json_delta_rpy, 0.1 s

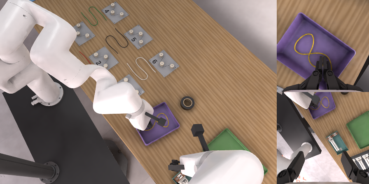R 342 -288 1093, -5 19 -98, 87 -48 -14, 89. L 354 -72 843, 20 -34 -92, -86 -52 0, 1. Camera 170 -253 1808, 22 31 -92, 83 -55 2

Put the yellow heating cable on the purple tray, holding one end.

{"left": {"position": {"x": -0.9, "y": 0.2, "z": -0.9}, "grip": 0.00}}
